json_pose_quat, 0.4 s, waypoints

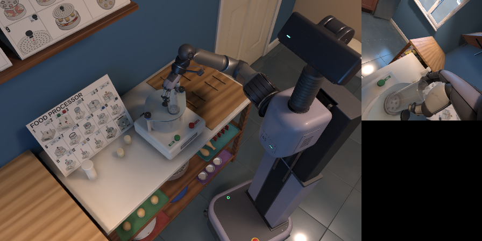R 319 -402 296, 3 -1 -100, 93 35 2, 41, tips 10 12 104, 20 65 105, 5 65 105, -8 36 47. Base. Camera 663 388 1257, -27 -54 -80, -90 44 0
{"arm": {"position": [0.319, -0.402, 0.296], "rotation": [0.013, 0.568, 0.823, 0.004], "gripper": 0.041, "thumb": [0.010, 0.012, 0.104], "index": [0.020, 0.065, 0.105], "middle": [0.005, 0.065, 0.105], "ring": [-0.008, 0.036, 0.047]}, "base": [0.000, 0.000, 0.000]}

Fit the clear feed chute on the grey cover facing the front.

{"arm": {"position": [0.312, -0.405, 0.292], "rotation": [0.037, 0.567, 0.822, 0.038], "gripper": 0.026, "thumb": [0.014, 0.038, 0.098], "index": [0.019, 0.053, 0.103], "middle": [0.005, 0.053, 0.102], "ring": [-0.008, 0.035, 0.047]}}
